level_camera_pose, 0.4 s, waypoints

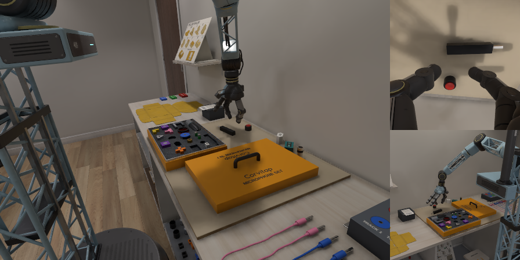R 166 386 1050, 4 100 6, -47 -4 88, 46, tips 0 -36 176, 30 124 157, 0 34 178, -30 124 158. Base. Camera 1242, -3 39 92, 100 9 0
R541597513504600506453496588046t500500500i500500500m500500500r500500500 B500500500

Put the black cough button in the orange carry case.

R561602521499600501485499599041m500500501r500499500
